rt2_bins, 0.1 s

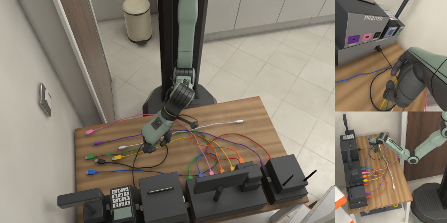R 658 -188 99, 4 0 -100, 45 -90 1, 7, tips 23 38 128, 24 75 131, 8 52 90, -13 48 80. Base. Camera 1149 -178 1108, -55 4 -84, 9 100 -2

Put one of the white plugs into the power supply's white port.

0 126 122 127 130 123 115 239 128 128 128 128 128 128 128 128 128 128 128 128 128 128 128
